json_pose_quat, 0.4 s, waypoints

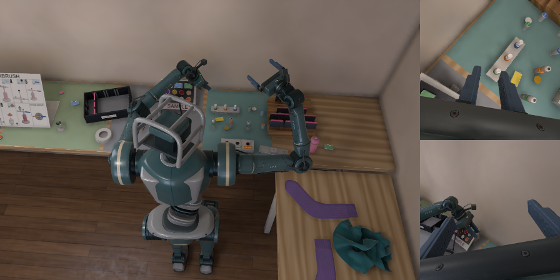R 385 -356 1345, 82 57 -7, 56 -79 24, 110. L 595 -121 1026, 23 -51 -83, -91 -41 0, 28. Base. Camera -723 -165 2424, 57 1 -82, 1 -100 -1
{"right": {"position": [0.385, -0.356, 1.345], "rotation": [0.123, -0.667, -0.300, -0.671], "gripper": 0.110}, "left": {"position": [0.595, -0.121, 1.026], "rotation": [0.160, 0.802, -0.520, 0.247], "gripper": 0.028}, "base": [0.000, 0.000, 0.000]}

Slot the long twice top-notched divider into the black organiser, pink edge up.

{"left": {"rotation": [0.158, 0.804, -0.517, 0.249]}, "base": [-0.007, -0.061, -0.150]}
